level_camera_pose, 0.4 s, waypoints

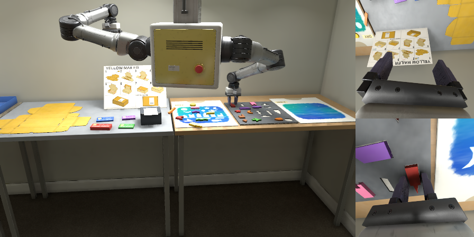R 366 577 1780, 0 100 1, -100 0 -8, 32. L -398 166 1734, 0 100 0, -98 0 18, 94. Base. Camera 613, 0 36 93, 100 1 0
R592644695500600501400500492032 L401542683500600500402500518094 B500500500

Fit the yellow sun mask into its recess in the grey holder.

R576637697500600500404500473052
